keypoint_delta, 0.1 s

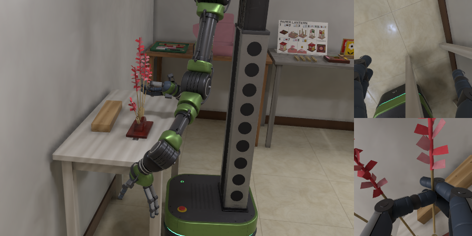R -128 489 1634, -100 -7 4, -2 72 69, 0, tips 0 22 122, 12 19 146, -12 21 146. L -106 768 1120, -12 99 -2, -85 -9 52, 126, tips 0 75 145, 12 -74 147, -12 -74 147. Camera 1381, 2 36 93, 100 -4 0

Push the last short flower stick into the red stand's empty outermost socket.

R498508492500501500500501500t500501501i500490497m500491498 L500500500
